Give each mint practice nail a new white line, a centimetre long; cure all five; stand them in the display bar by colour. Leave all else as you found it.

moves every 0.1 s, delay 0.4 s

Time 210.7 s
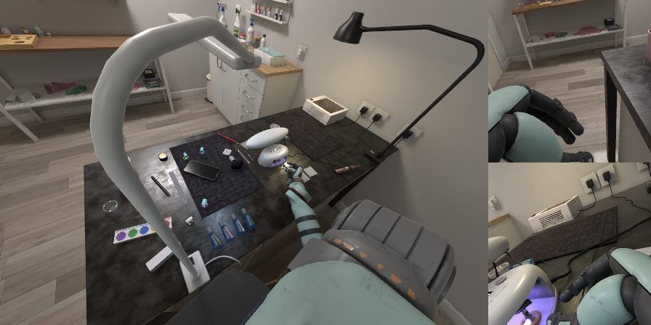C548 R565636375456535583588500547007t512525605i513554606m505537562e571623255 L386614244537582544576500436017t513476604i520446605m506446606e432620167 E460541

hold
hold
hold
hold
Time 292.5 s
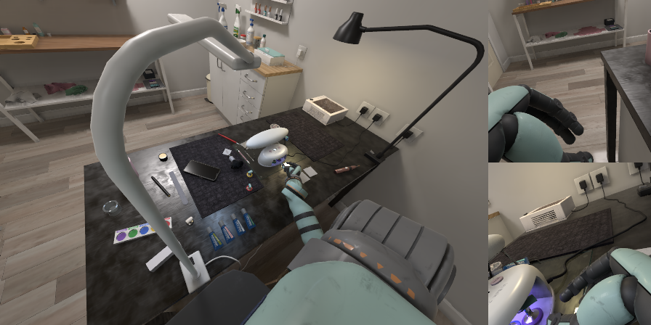C548 R564636376461539583591500542007t513525604i513555606m505537563e574622258 L386615244537582544576500436017t513476604i520446605m506446606e432620167 E460541

hold
hold
hold
hold
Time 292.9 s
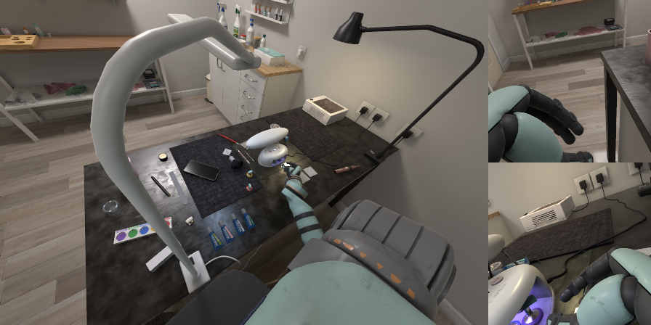C548 R564636376461539583591500542007t513526604i513555606m505537563e574622258 L386615244537582544576500436017t513476604i520446605m506446606e432620167 E460541

hold
hold
hold
hold
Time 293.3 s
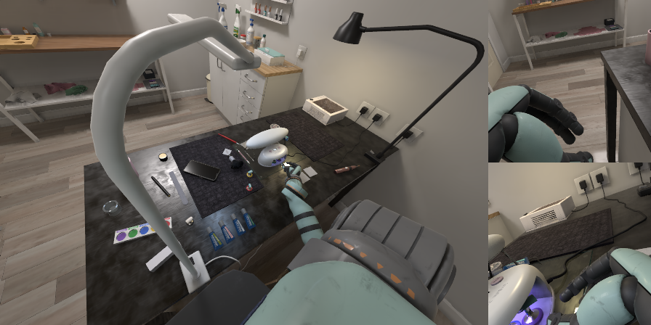C548 R564636376461539583591500542007t513526604i513555606m505537563e574622258 L386615244537582544576500436017t513476604i520446605m506446606e432620167 E460541

hold
hold
hold
hold
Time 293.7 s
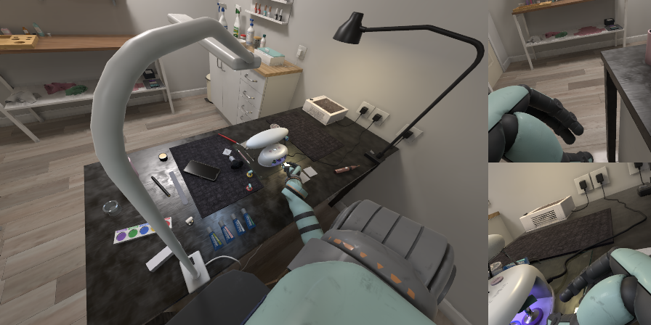C548 R564636376461539583591500542007t513526604i513555606m505537563e574622258 L386615244537582544576500436017t513476604i520446605m506446606e432620167 E460541

hold
hold
hold
hold
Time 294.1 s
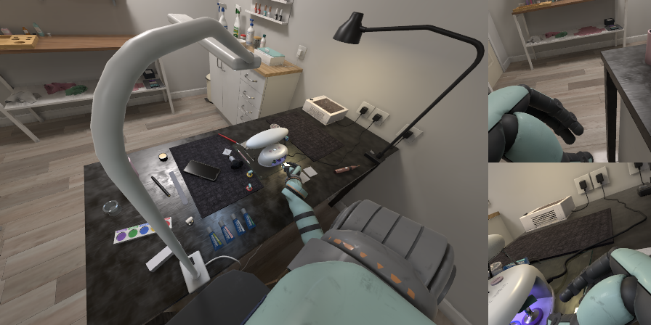C548 R564636376461539583591500542007t513526604i513555606m505537563e574622258 L386615244537582544576500436017t513476604i520446605m506446606e432620167 E460541

hold
hold
hold
hold
